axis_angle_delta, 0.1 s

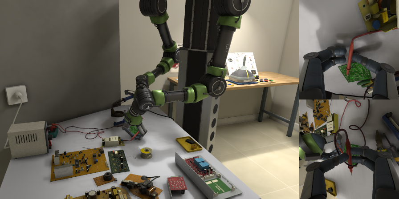R 340 -130 79, 62 16 -77, -47 -71 -53, 3, tips 0 -9 127, 12 10 130, -12 11 130. L 402 -56 3, -14 -3 -99, 22 -98 0, 12, tips 0 15 129, 12 -14 130, -12 -14 131. Base. Camera 1146 644 543, -73 -60 -31, -64 77 2

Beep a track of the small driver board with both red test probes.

right gripper: 0.0; thumb: 0.0 1.5 -1.1; index: 0.0 -1.4 -0.8; middle: 0.0 -1.3 -0.8
left position: 0.0 0.0 0.0; gripper: 0.6; thumb: 0.0 -0.4 0.1; index: 0.0 0.5 0.1; middle: 0.0 0.5 0.0
base: 0.0 0.0 0.0
